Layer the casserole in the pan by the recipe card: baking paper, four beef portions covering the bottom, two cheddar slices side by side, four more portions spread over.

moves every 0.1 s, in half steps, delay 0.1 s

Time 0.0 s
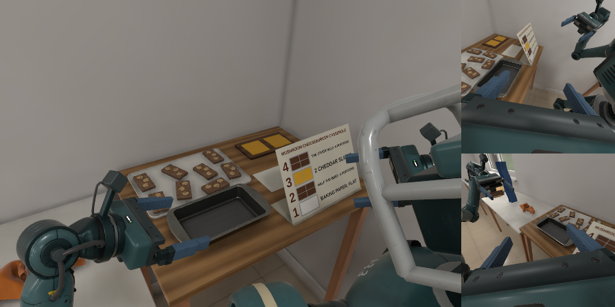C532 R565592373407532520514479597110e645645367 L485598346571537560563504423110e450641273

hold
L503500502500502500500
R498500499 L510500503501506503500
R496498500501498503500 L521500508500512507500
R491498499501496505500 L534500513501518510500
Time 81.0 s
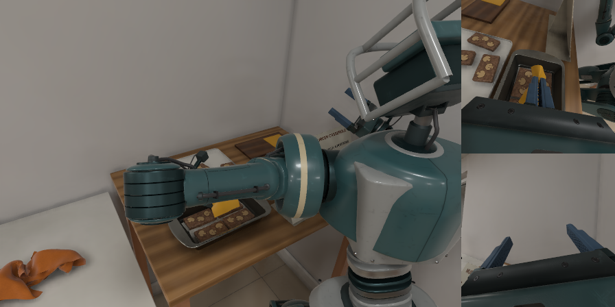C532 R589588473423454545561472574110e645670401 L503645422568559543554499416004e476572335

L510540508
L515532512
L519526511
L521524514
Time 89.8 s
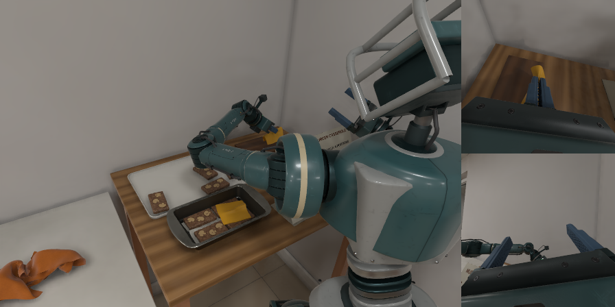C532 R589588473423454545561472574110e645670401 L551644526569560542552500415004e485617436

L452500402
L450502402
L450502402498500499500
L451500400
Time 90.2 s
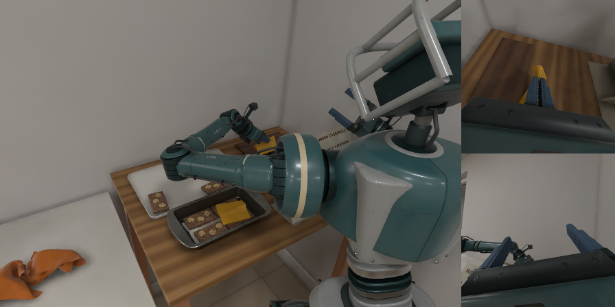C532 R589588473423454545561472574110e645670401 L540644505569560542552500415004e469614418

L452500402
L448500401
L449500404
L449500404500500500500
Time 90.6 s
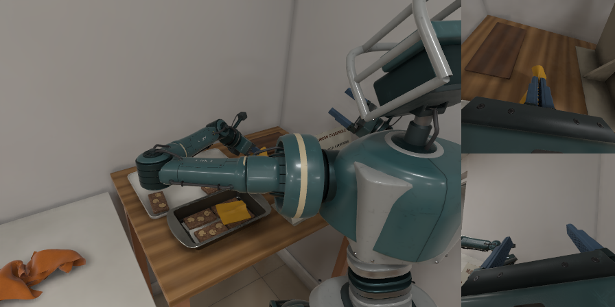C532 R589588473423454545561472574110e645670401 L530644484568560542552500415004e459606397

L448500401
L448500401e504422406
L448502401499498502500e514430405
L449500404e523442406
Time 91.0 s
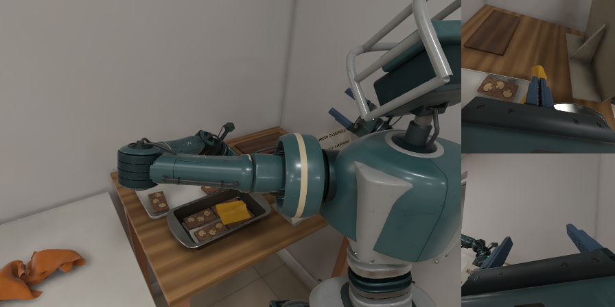C532 R589588473423454545561472574110e645670401 L519644463568560542552500415004e457589375

L450502402
L450500402
L451502400
L450502402497500501500
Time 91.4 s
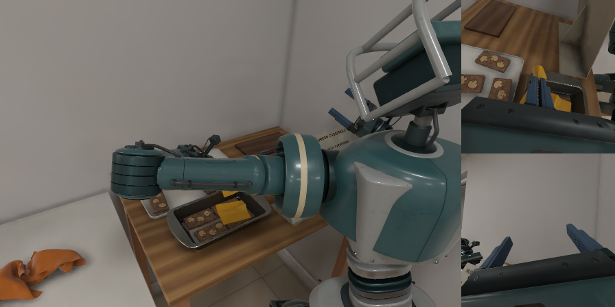C532 R589588473423454545561472574110e645671402 L508645442568560543553500415004e463577355

L453502405
L459500413
L466500433
L474502453
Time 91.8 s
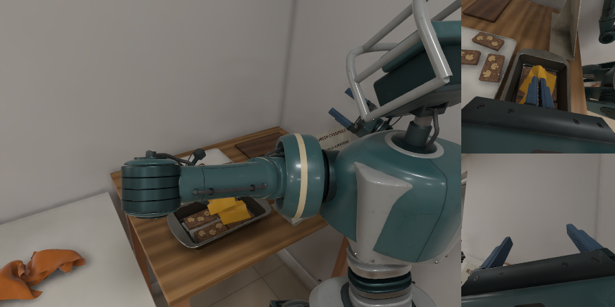C532 R589588473423454545561472574110e645670402 L499645423567560543554500416004e474572338

L485502476
hold
hold
hold
hold
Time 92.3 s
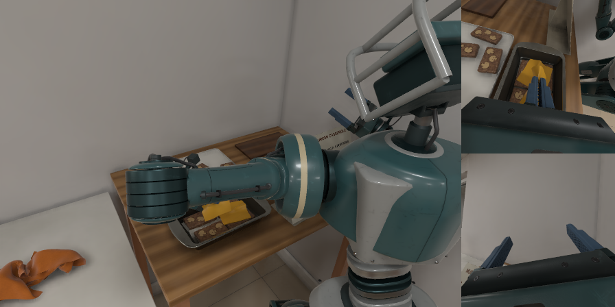C532 R589588473423454545561472574110e645671401 L497645418568561542553500415004e477571334

hold
L500514500495500507490
L498528499492500512500
L493532495492500512500
L486532491495500509500
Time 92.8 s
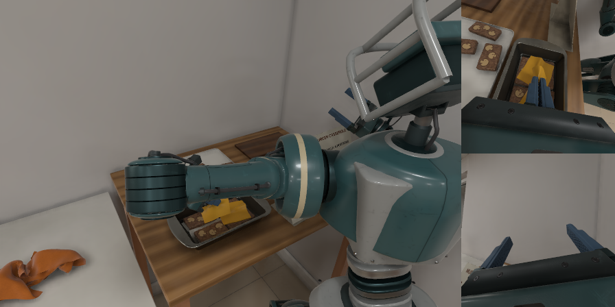C532 R589588473423454545561472574110e645671401 L496648418565565540553499415003e476570336

L479530486
L476528483499500502500
L476526483
L480526484
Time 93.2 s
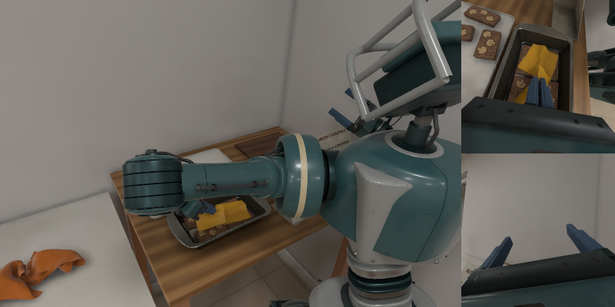C532 R589588473423454545561472574110e645671401 L492654416562568539553500415003e475571338

L486524491
L493520495
L498512499499500502500
L500504500499500502523
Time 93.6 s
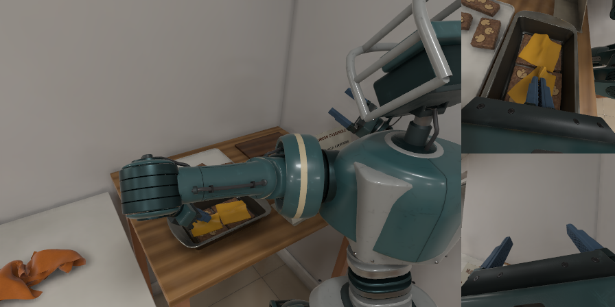C532 R589588473423454545561472574110e645671401 L489659414562568539553500415003e473573338

L500500500500500500500
hold
hold
hold
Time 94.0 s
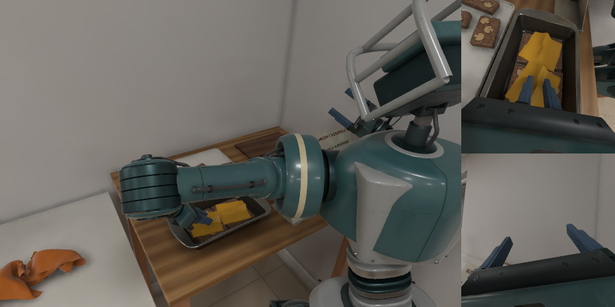C532 R589588473423454545561472574110e645671401 L489660414562568539553500415025e473573338

hold
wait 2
L500472500
L500444506500500500530
L503438527500498500500
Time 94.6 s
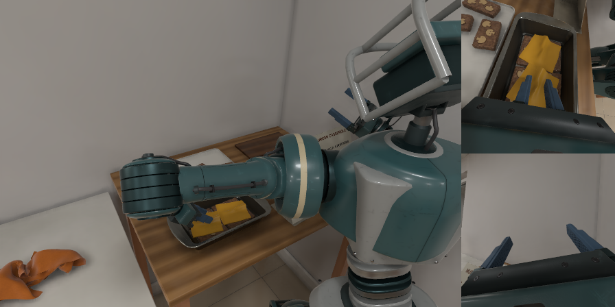C532 R589588473423454545561472574110e645671401 L489656414562568539553500415026e474572338

L507448551501496498500
L508474579501494498500
L510496599503492499500
L507512606503490499500
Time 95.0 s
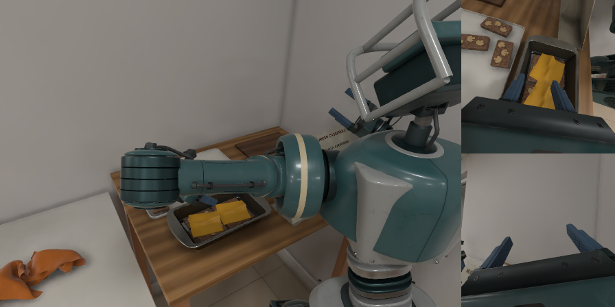C532 R589588473423454545561472574110e645671401 L491647427561568541556499417056e473570340

L502518607503490499500
L500520602502490501500
L497522592502490501500
L494520572
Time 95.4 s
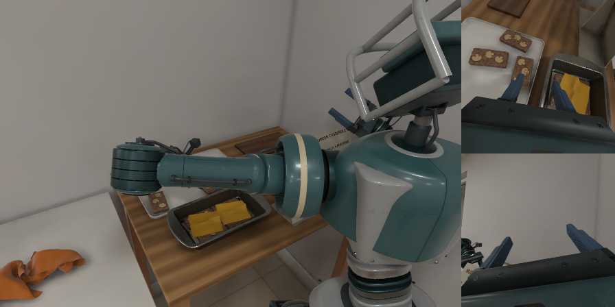C532 R589588473423454545561472574110e645671401 L492651449558567545561500421056e463576356

L493516550500496500500
L495508526500496500500
L499502508
hold
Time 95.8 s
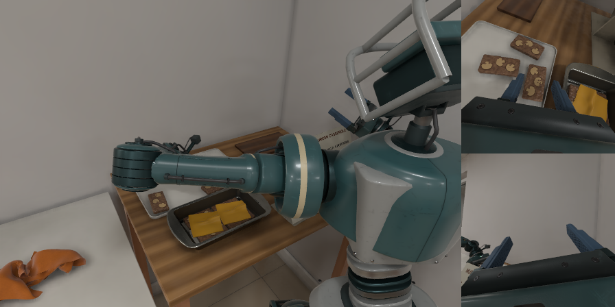C532 R589588473423454545561472574110e645671401 L491653458557567547564499423056e460582365

hold
L511514510502502501503
L522526521
L524534523500502500500
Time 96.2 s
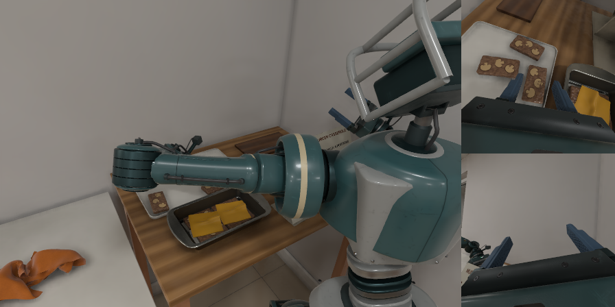C532 R589588473423454545561472574110e645671401 L492655459558567547563500422059e459582366

L517534517
L510532508
L503526503
L500516500
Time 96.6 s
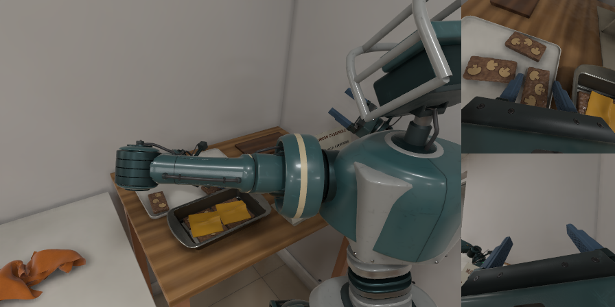C532 R589588473423454545561472574110e645671401 L496662462558567547563500422059e458587372

L500508500500500500495
L497504503
L493502508
L493506508
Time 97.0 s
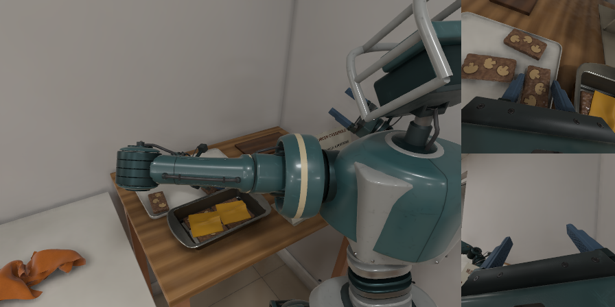C532 R589588473423454545561472574110e645670401 L496664463558567547563500422055e458588373

L496508505
L500506500
hold
hold
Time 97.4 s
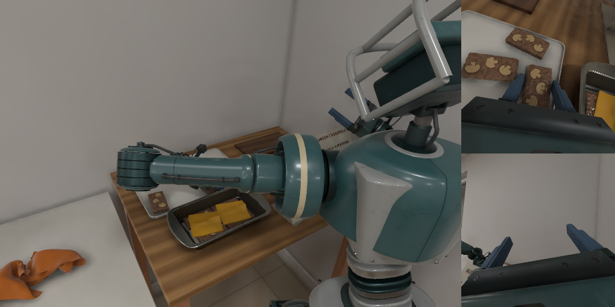C532 R589588473423454545561472574110e645671401 L495665463558567547563500422054e457589374

L500500500500500500486
hold
hold
hold
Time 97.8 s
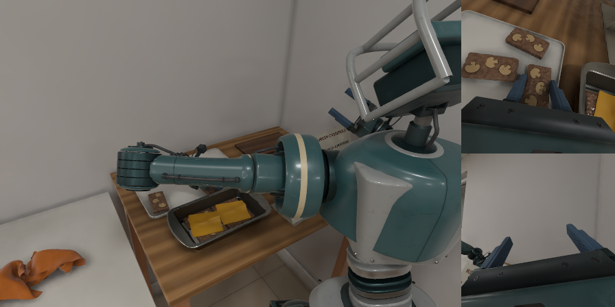C532 R589588473423454545561472574110e645671401 L495665463558567547563500422045e457589374

hold
L500500500500500500494
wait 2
L500472500
L501442498
L500428481500502500500
